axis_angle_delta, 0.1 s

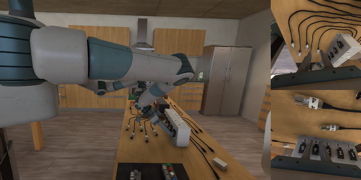R 693 -95 42, 59 -37 -71, 53 85 0, 28. L 674 112 124, -16 -56 -82, 96 -28 0, 40. Base. Camera 134 -562 453, 53 82 -21, 84 -54 3

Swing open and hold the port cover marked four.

right position: 0.3 -0.2 -0.2; rotation: 0.21 -0.62 0.76 0.1
left position: 0.0 0.0 0.0
base: 0.0 0.0 0.0
